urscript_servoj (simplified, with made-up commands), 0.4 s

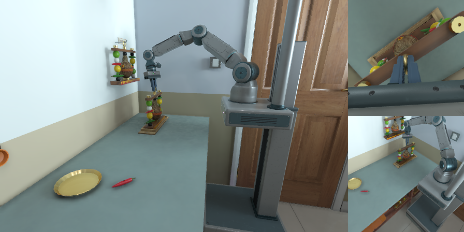R joints 35 51 40 77 -25 73 37, 620 -105 256, -18 11 -98, 52 85 0, 6. Torso joints 592. Base. Camera 265 1097 434, 17 -94 -28, -98 -18 1
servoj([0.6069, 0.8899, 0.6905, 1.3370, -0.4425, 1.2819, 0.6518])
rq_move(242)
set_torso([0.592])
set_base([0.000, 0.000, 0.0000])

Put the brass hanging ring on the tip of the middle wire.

servoj([0.6044, 0.8928, 0.6894, 1.3307, -0.4428, 1.2852, 0.6510])
rq_move(149)
set_base([0.000, 0.000, -0.0001])
